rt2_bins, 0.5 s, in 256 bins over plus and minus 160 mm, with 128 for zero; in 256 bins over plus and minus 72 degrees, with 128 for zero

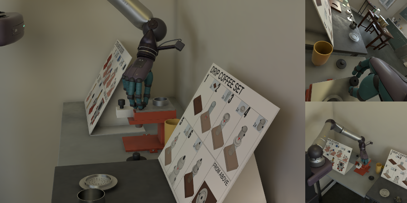R 538 -148 111, 0 1 -100, -55 -83 -1, 31, tips 15 24 125, 24 69 126, 6 69 125, -10 41 62, -22 40 55. Base. Camera 475 -1520 509, 7 96 -28, 100 -7 -1

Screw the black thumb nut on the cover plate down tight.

0 128 127 128 128 128 233 173 128 128 128 128 128 128 128 128 128 128 127 130 128 128 129 128 128 128
